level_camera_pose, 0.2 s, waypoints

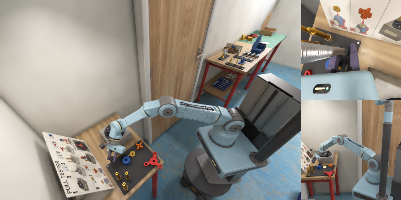R -262 790 378, -26 68 -69, -94 0 35, 25. Base. Camera 870, -1 66 75, 100 2 0
R435698344474568431406500535025 B500500500

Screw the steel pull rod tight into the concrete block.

R433692356468568434410500543000
